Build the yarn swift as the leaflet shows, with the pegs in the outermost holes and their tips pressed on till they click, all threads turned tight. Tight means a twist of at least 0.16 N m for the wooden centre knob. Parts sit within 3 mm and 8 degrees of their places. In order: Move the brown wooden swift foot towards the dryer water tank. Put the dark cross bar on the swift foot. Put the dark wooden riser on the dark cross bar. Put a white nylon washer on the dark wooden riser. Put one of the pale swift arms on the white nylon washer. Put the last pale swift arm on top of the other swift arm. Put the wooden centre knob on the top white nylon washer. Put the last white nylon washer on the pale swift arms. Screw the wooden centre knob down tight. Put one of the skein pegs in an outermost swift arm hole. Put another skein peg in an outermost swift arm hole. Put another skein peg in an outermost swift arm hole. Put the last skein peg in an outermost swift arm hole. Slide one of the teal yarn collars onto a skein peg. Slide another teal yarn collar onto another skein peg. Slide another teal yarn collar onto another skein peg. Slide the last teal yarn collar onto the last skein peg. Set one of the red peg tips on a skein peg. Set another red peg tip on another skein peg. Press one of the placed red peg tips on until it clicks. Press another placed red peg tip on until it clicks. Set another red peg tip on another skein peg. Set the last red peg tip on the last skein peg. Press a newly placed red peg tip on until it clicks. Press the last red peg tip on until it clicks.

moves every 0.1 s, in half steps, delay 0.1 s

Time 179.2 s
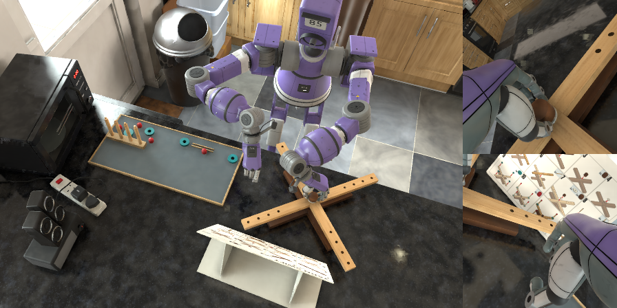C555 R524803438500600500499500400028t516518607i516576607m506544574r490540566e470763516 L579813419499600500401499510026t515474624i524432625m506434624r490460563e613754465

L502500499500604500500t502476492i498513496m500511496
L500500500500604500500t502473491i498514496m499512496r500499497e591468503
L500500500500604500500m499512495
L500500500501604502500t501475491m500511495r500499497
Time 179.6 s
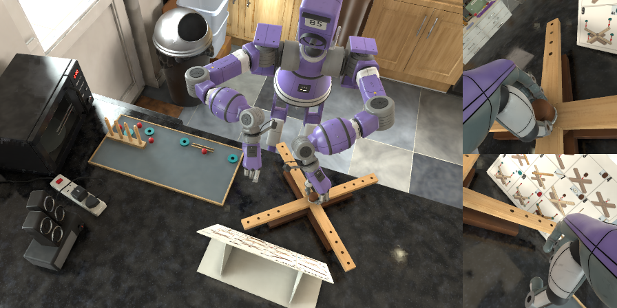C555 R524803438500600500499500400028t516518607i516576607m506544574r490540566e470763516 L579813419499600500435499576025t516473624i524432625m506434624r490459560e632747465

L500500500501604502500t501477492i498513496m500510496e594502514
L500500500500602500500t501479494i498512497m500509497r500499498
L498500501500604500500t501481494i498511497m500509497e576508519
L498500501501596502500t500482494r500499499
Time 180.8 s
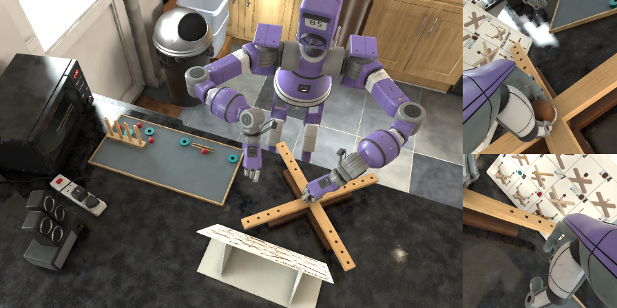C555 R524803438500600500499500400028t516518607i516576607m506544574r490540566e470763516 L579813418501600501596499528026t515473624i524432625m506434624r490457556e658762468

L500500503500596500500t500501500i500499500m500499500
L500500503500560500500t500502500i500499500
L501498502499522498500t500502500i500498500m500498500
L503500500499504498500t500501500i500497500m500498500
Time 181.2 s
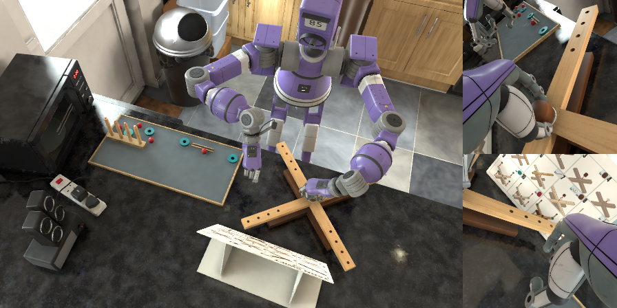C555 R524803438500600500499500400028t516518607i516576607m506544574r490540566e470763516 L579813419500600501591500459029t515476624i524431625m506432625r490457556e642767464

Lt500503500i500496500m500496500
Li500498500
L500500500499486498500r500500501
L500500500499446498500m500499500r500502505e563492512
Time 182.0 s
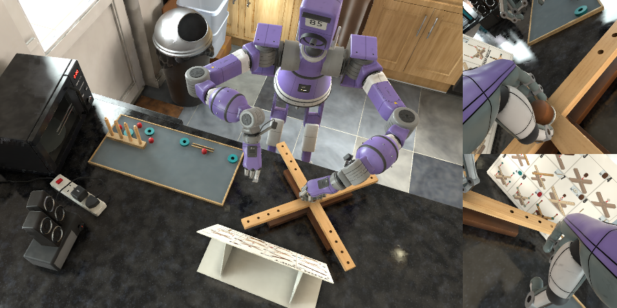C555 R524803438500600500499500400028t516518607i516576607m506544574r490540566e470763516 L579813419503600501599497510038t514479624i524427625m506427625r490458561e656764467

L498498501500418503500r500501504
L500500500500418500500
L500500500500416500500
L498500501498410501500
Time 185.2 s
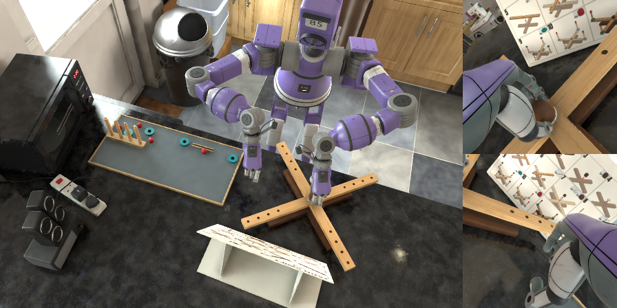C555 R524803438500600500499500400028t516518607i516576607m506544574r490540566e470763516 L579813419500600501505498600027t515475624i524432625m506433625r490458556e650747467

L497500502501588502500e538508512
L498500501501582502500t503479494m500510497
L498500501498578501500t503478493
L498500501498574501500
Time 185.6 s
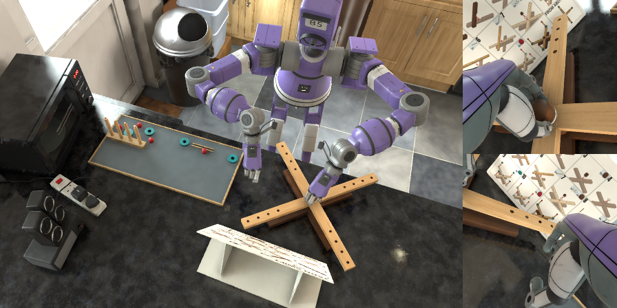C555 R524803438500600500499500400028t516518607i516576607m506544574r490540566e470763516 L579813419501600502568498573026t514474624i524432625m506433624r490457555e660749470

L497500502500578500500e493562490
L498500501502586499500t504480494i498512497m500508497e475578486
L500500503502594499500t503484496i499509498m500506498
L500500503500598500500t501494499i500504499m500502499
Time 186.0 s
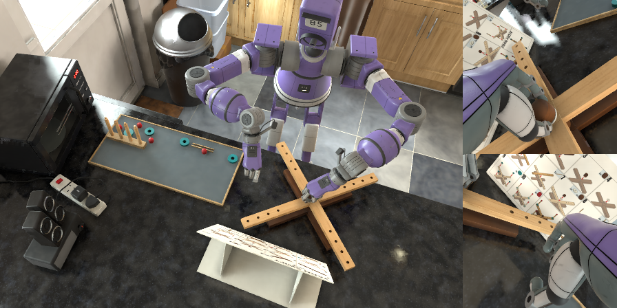C555 R524803438500600500499500400028t516518607i516576607m506544574r490540566e470763516 L579813419501600501598499522026t515474624i524432625m506434625r490457555e659762468

L500500503500596500500t499501500i500500499m501500500
L501500504500564500500t499501500i500499500m500499500
L501500504502524499500t500501500i500498500m500498500
Lt500501500i500497501m500497500
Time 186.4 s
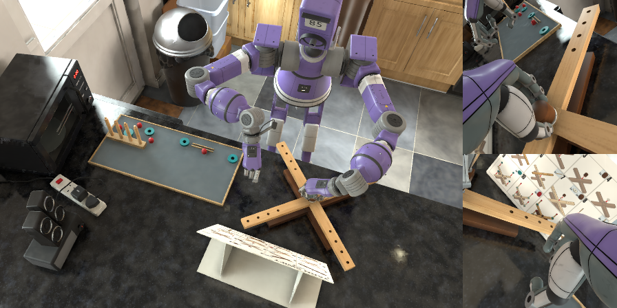C555 R524803438500600500499500400028t516518607i516576607m506544574r490540566e470763516 L578813419500600500591500460029t515477624i524432625m506433625r490457555e643767464

L500500500499500498500t500503500i500495500m500495500r500500501
Lt501504500r500501505
Lm500497500r500501506
L502500499499494498500t501501500r500501505
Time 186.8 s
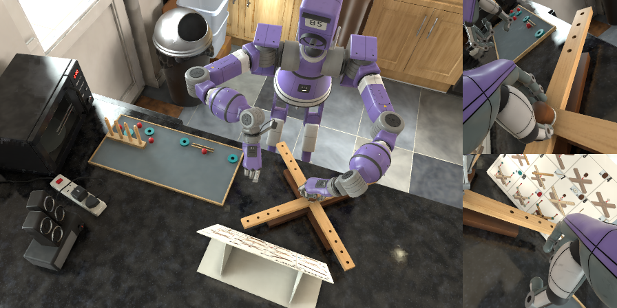C555 R524803438500600500499500400028t516518607i516576607m506544574r490540566e470763516 L578813419501600500590500457037t514479624i524427625m506428625r490457557e642767464

L502500499499460498500r500501505
L502500499500420500500r500501504e584490518
L503500500500404500500r500501504
L501498502500404503500
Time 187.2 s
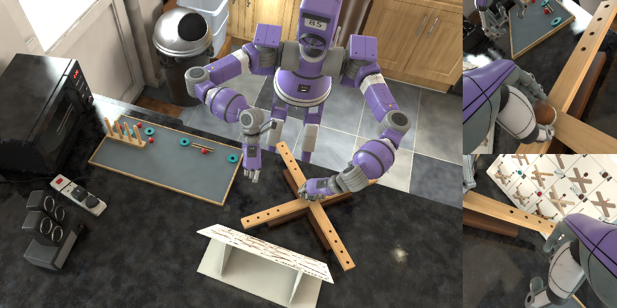C555 R524803438500600500499500400028t516518607i516576607m506544574r490540566e470763516 L578813419502600500597498477039t515480624i524426625m506427625r490459563e651766466

L498500501500410503500
L498500501500414503500e529458513
L498500501501416502500
L500500500500414500500e494480499
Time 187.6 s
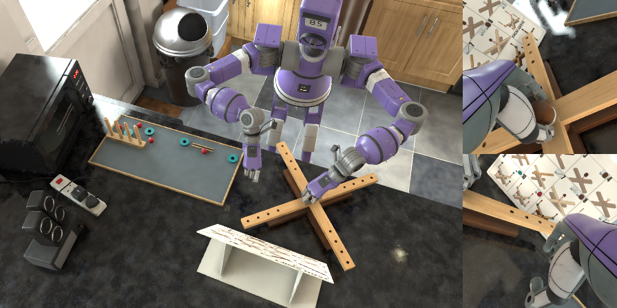C555 R524803438500600500499500400028t516518607i516576607m506544574r490540566e470763516 L579813419501600501585498553039t515480624i524426625m506427625r490460566e662759470

L498500501500410500500
L497498500498404501500
L499498498500398500500e439488480
L499500498500394500500
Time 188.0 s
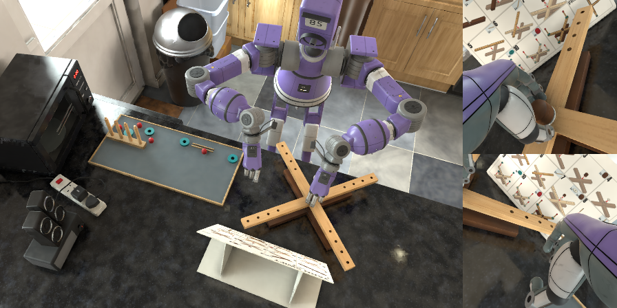C555 R524803438500600500499500400028t516518607i516576607m506544574r490540566e470763516 L579813419500600502534499594039t515480624i524426625m506427625r490460566e658756468

L500500500499394498500e412494480
L500502500500396497500
L500500500502396499500
L500502503502396499500e403502496
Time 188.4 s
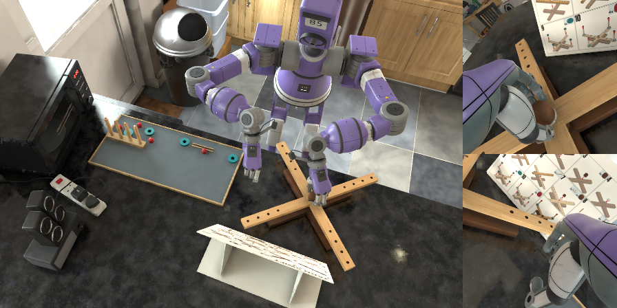C555 R524803438500600500499500400028t516518607i516576607m506544574r490540566e470763516 L579813419498600500455499590039t515480624i524426625m506427625r490460566e640755464

L501502504503394498500t500498500i500502500m501501500e398492502
L500500503503394498500t500495500i500505500m501505500e399490511
L498500504502398499500e405500515
L497496502499434498500t500495500i500505500m500505500
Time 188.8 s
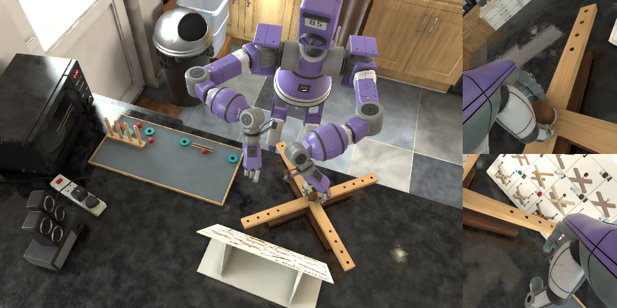C555 R524803438500600500499500400028t516518607i516576607m506544574r490540566e470763516 L579813419498600500405498530035t515479624i524428625m507428625r490460566e619754464

L498500501500474500500t500496500i500504500m500504500
Lt501490498i499505499m499505499r500500499
Lt502476492i498512496m499511495r500500497
Lt503467487i497516495m499515493
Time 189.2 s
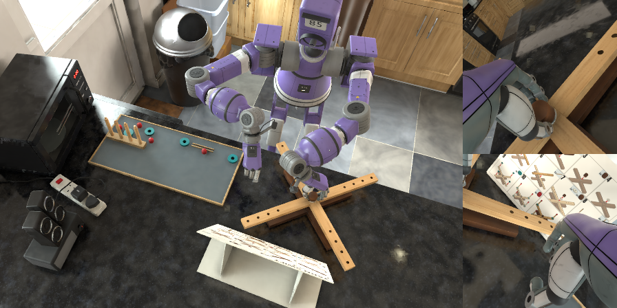C555 R524803438500600500499500400028t516518607i516576607m506544574r490540566e470763515 L578813419498600499400498500029t515475625i524431626m507432626r490460566e611755466

Lt503472490i498514496m500512495r500500497
L501498502500516500500i498515496m500513495r500500497
L500498500500556500500t503475491i498514496e545472494
L502500499500592500500t501478493i498513497m500511497r500500497
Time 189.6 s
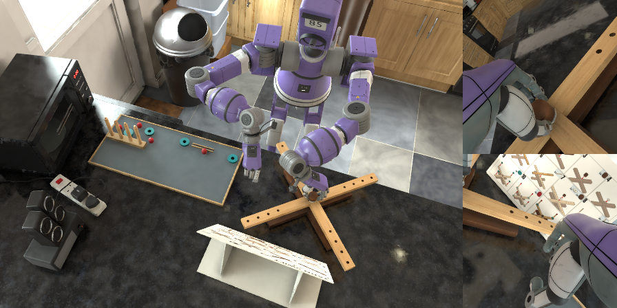C555 R524803438500600500499500400028t516518607i516576607m506544574r490540566e470763516 L578813419498600500400498506025t516473624i524432625m506433625r490460562e612755465

L500500500500604500500t500481494i498511497m500509497r500499497
L500500500500604500500t500483495i498510497e586470500
L499500498500602500500t500486496i499508498m500507497r500499497
L500500500501604502500t500487497m500507498r500499498
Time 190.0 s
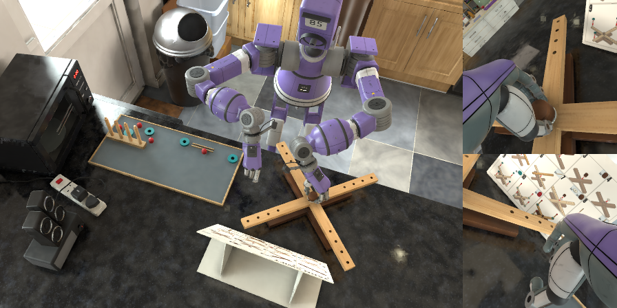C555 R524803438500600500499500400028t516518607i516576607m506544574r490540566e470763516 L579813419499600500430499571026t516473624i524432625m506433625r490459558e630748465

L500500500501602502500t500486496r500499498e590496512
L498500501500604500500t501483495i498509498m500508497r500499499
L498500501500604500500r500499499e580508519
L498500501501598502500t501482495i498510498m500509497
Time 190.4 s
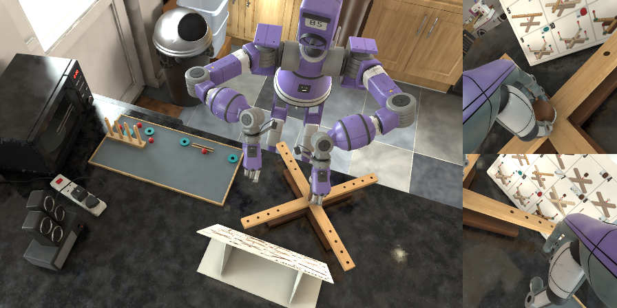C555 R524803438500600500499500400028t516518607i516576607m506544574r490540566e470763516 L579813419500600501502499600026t515474624i524432625m506433625r490458556e649747467

L498500501501592502500t501481494i499511497e548508515
L498500501501582502500
L498500501501578502500t501481495
L498498501500576500500
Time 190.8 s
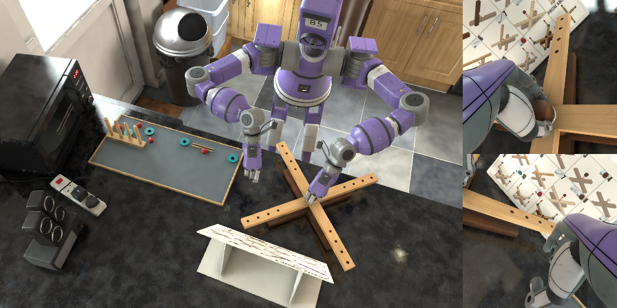C555 R524803438500600500499500400028t516518607i516576607m506544574r490540566e470763516 L579813419501600501566499575025t515473624i524433625m506433625r490457556e660749470

L498498501500576500500e496560491
L498500501500582500500t502482495i498509498e479578485
L498500501500592500500t502485496i498507498m500507497
L498500501500600500500t501493498i499503499m500503499
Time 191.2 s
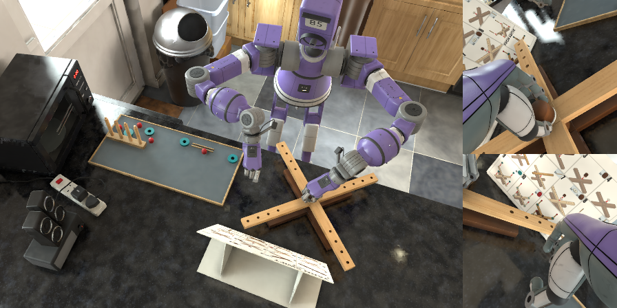C555 R524803438500600500499500400028t516518607i516576607m506544574r490540566e470763516 L579813419501600501596499526026t514474624i525433625m506433625r490457556e659761469

L498500501500602500500t499500500i501500500m500499500
L500500503500572500500t499501500i501499500
L500500503499530498500t499501500i500498500m500498500
Lt499501500i500497500m500497500
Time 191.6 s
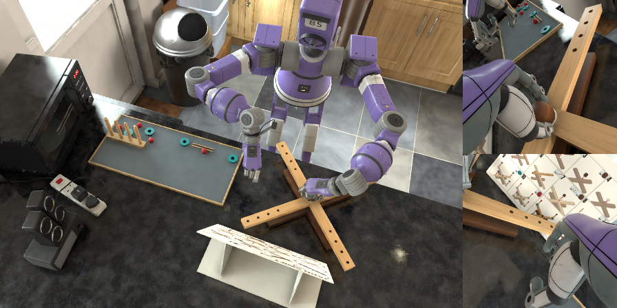C555 R524803438500600500499500400028t516518607i516576607m506544574r490540566e470763516 L578813419500600500592500461029t515477625i525433625m506432625r490457556e643767464

Lt500502500i500496500m500496500
Lt500504500i500496500m500495500r500502504
L500500500500494500500i499497500r500501505
L502500499500460500500t500502500i499498500r500501505e549494509
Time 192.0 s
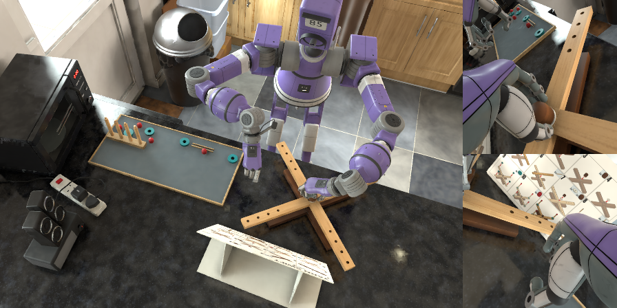C555 R524803438500600500499500400028t516518607i516576607m506544574r490540566e470763516 L578813419501600500590499457036t514479625i525428625m506428625r490457556e642767464

L504500499500420497500t501500500r500501506
L506498501500404500500
L501500502500406503500r500501504e571472523
L498500501500410503500
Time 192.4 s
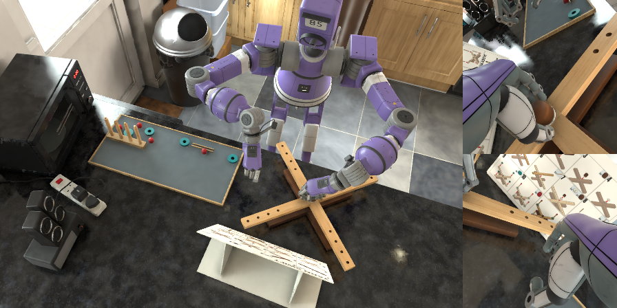C555 R524803438500600500499500400028t516518607i516576607m506544574r490540566e470763516 L579813419502600501600498504039t515481625i524426625m506426625r490459564e655765467

L498498501498414501500
L500498500500418500500r500500501
L500500500501416502500
L498500501501410502500
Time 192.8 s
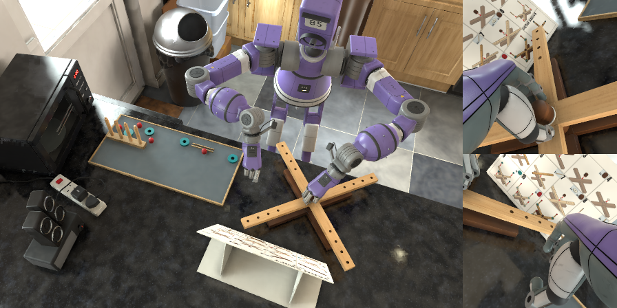C555 R524803438500600500499500400028t516518607i516576607m506544574r490540566e470763516 L579813419501600501581498558039t515480625i524426625m506426625r490460565e662757470

L500500500500406500500
L500500500499400498500
L499500498499396498500
L499500498500396500500
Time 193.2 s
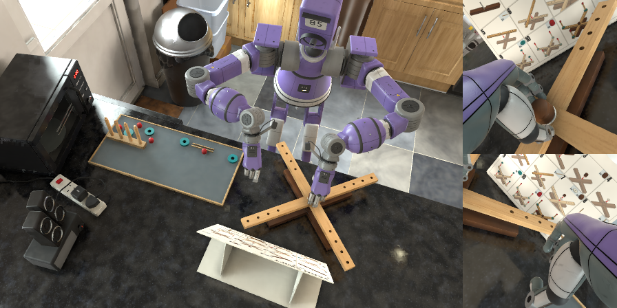C555 R524803438500600500499500400028t516518607i516576607m506544574r490540566e470763516 L579813419500600502516498599039t515480625i524426625m506426625r490460566e655754467

L500500500500394500500e407498484
L500502503500396497500
L500500503500396497500e402506494
L500504503502396499500t500498500i500501500m500501500e404504500
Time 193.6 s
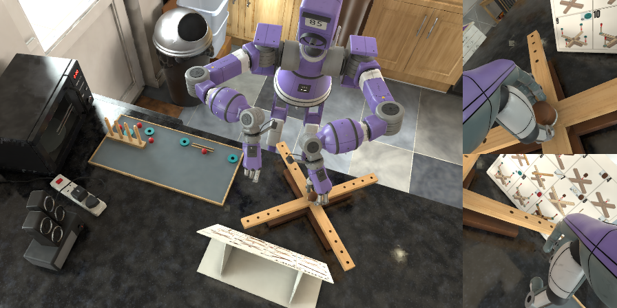C555 R524803438500600500499500400028t516518607i516576607m506544574r490540566e470763516 L579813419498600500441499581039t515480625i524426625m506426625r490460566e636754464

L500502503502394499500t500495500i500505500m500505500e400494508
L500500503502396499500t500495500e399494514
L498496501502428499500t500495500i500505500m500505500
L498498501500472500500t500498500i499500500m500501500
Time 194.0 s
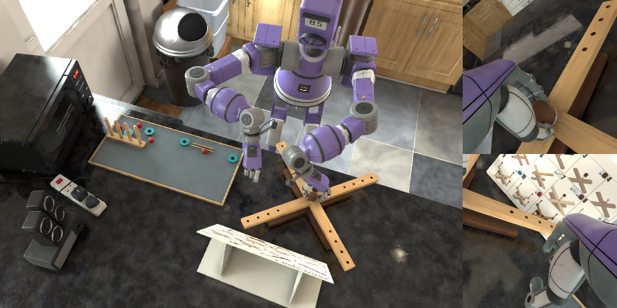C555 R524803438500600500499500400028t516518607i516576607m506544574r490540566e470763516 L579813419499600499401499513033t515478625i524430625m506430625r490460566e615754465

Lt501488497i499504499m500504498r500500499
Lt502475492i498511497m500510496r500500497
Lt504465486i498517495m500515494
L502500499500508500500t504467487m500513495r500500497
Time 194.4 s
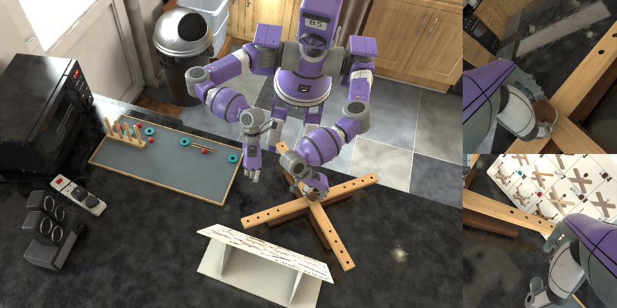C555 R524803438500600500499500400028t516518607i516576607m506544574r490540566e470763516 L579813419498600499400498501027t515474624i523432625m506433624r490460565e611755466

L502500499500544500500i498518495m499514495r500500497
L502500496500584500500t504470489i498517495e566464492
L502500496500602500500t503473490i499516495m500512495r500500497
L500500497500604500500t503476492i499513497m501510497r500499497
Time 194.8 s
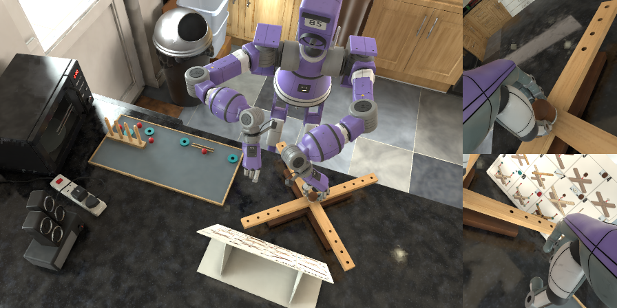C555 R524803438500600500499500400028t516518607i516576607m506544574r490540566e470763516 L579813419499600500406499533025t515473624i523432625m505434624r490460561e619751465

L500500497501606502500t502480494i499510497m501507497e594474504
L499500498501608502500t503483495i499509498m500506498r500499497
L497500500500608500500t502486496i499507498m500505498e593488512
L497500500500604500500t502487497m500504499r500499498
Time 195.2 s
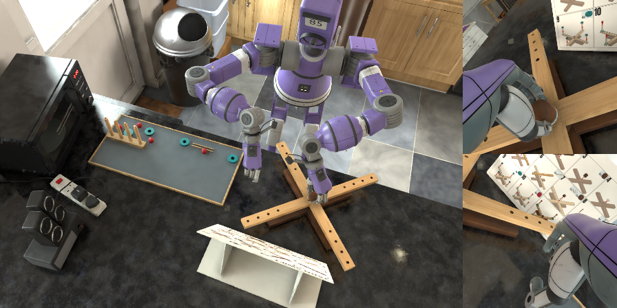C555 R524803438500600500499500400028t516518607i516576607m506544574r490540566e470763516 L579813419499600501457499590026t514474624i524432625m506434624r490458558e638746465

L497500500501604502500t502486496i499508498m500505498
L497500502501600502500t503480494i498511497m500508497r500499499e573512519
L497500502501592502500t503477493i498512497m500509497e548506515
L497500502501582502500t504476492i498513496m500510496e533506511
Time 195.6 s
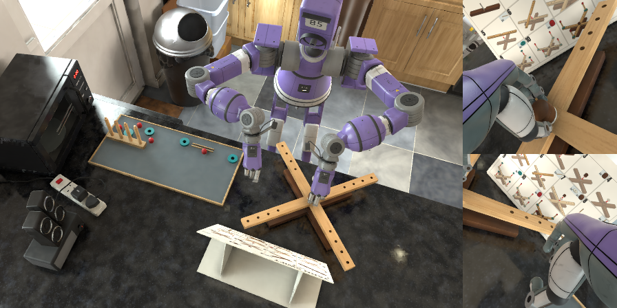C555 R524803438500600500499500400028t516518607i516576607m506544574r490540566e470763516 L579813419501600501534499594026t514474624i524432625m506433624r490457556e656747469

L497500502501568502500t504474491i498514496m500511496
L498498501498548501500t504475492
L498498501500532500500
L497498502500526500500
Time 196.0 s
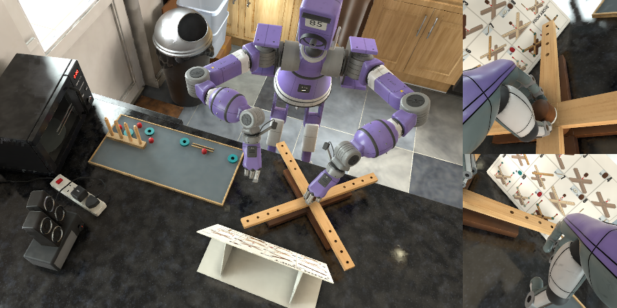C555 R524803438500600500499500400028t516518607i516576607m506544574r490540566e470763516 L579813419500600501576499565025t514473624i523432625m506434624r490457556e661750470

L498500504500526500500t503477493i499513497m500509497
L498500504500526500500
L500500503502526499500t503479494i499512497m500508497
L500500503502526499500t503481495i499511497m500507498e496528495
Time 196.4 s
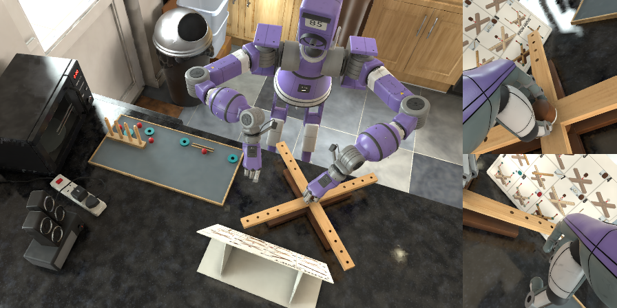C555 R524803438500600500499500400028t516518607i516576607m506544574r490540566e470763516 L579813419500600500587500549026t515474624i524432625m506434624r490457556e661753470

L498500504502530499500t503483495i499510497e494538495
L500500503502552499500t503484496m500506498e477550489
L500500503502580499500t502487497i499508498m500505498
L500500503502598499500t500494499i499504499m500502499
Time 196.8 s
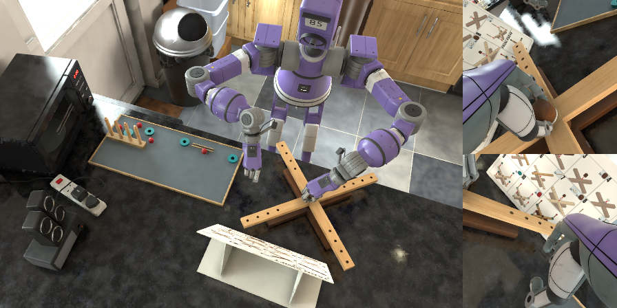C555 R524803438500600500499500400028t516518607i516576607m506544574r490540566e470763516 L579813419501600500597499523026t515474624i524432625m506434625r490457556e659761468

L500500503500600500500t499500500i500501500m500499500
L501500504500566500500t499501500i500499500m500499500
L502500503499528498500t500502500i500498500m500498500
L503500500499506498500t500501500i500497500m500498500
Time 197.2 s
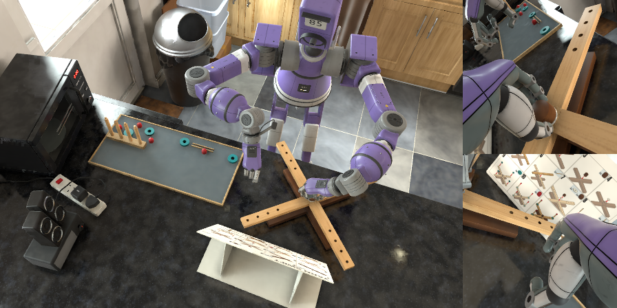C555 R524803438500600500499500400028t516518607i516576607m506544574r490540566e470763516 L578813419500600501592500460029t515476625i524431625m506432625r490457556e643767464

Lt500504500i500495500m500496500r500500501
Lt500504500i500497500m500495500r500502505
Lm501496500r500503506
L501500502r500502507
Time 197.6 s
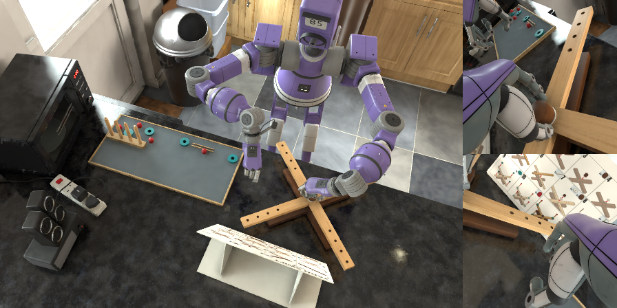C555 R524803438500600500499500400028t516518607i516576607m506544574r490540566e470763516 L579813419501600500591499458037t514479625i524427625m506428625r490458557e642767464

L501500504500490500500r500501506
L501502502499452498500e560494511
L502500499499416498500
L503498500498404501500
